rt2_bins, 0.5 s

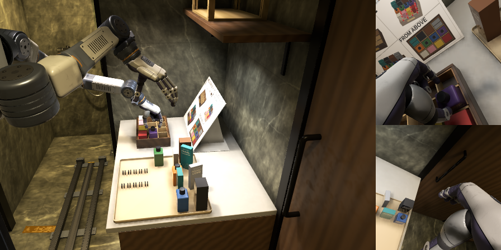R 587 91 447, 0 0 -100, 100 0 0, 96, tips 15 -12 123, 21 106 124, 4 106 125, -13 107 122, -28 104 102. L 482 540 112, -3 -1 -100, -96 -27 3, 32, tips 15 -14 125, 15 -79 126, 6 -43 73, -10 -41 63, -22 -39 59. Base. Camera 743 -685 772, -6 88 -47, 100 8 1

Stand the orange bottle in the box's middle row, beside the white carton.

0 128 128 128 128 128 128 0 128 128 128 128 128 128 128 128 128 128 128 128 128 128 128 162 62 150 128 128 128 170 128 128 128 128 128 128 128 128 129 128 128 130 128 128 128 128 128 128
